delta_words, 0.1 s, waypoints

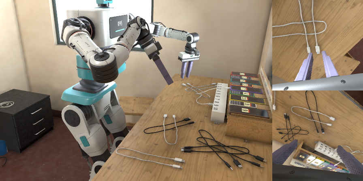R 137 333 987, 52 85 -6, -2 8 100, 128. L 321 490 1479, -7 99 16, -91 0 -42, 30. Base. Camera 557, 0 37 93, 100 0 0

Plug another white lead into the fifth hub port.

R right 0 L left 1 down 36 away 1 tipaway 0
